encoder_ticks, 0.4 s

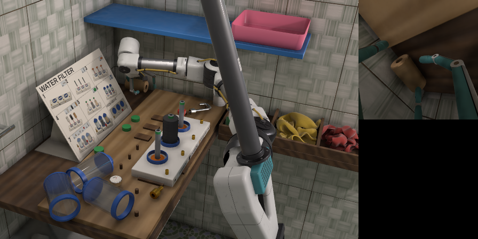R joints 125 58 -105 74 66 -91 -17, 747 -666 822, 10 -51 -86, 86 47 -18, 90, tips 0 -73 200, 8 5 200, -63 37 200. Torso joints 112. Base. Camera -28 958 1702, 29 -82 -50, -93 -36 5
3467,2713,856,2885,2802,1011,1850,90,0,-73,200,8,5,200,-63,37,200,112,0,0,2048

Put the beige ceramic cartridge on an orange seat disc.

3451,2623,843,2725,2835,1060,1788,91,0,-73,200,7,4,200,-63,37,200,112,0,0,2048
